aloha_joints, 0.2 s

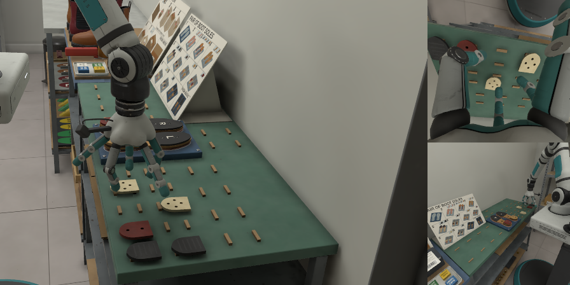R joints 35 23 121 0 37 -87, 427 -251 95, 0 0 -100, 61 79 0, 79, tips 0 -47 147, 113 -36 129, 28 38 147, -28 38 147, -113 -37 129. Torso joints 719. Base. Camera 393 -1233 641, 19 89 -42, 98 -18 8
[0.602, 0.394, 2.106, 0.004, 0.643, -1.523, 0.50, 0.000, -0.047, 0.147, 0.113, -0.036, 0.129, 0.028, 0.038, 0.147, -0.028, 0.038, 0.147, -0.113, -0.037, 0.129, 0.719, 0.000, 0.000, 0.000]

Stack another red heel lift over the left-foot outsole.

[0.676, 0.476, 2.001, -0.006, 0.661, -1.589, 0.50, 0.000, -0.047, 0.147, 0.112, -0.036, 0.129, 0.027, 0.038, 0.147, -0.028, 0.038, 0.147, -0.113, -0.037, 0.129, 0.719, 0.000, 0.000, 0.000]
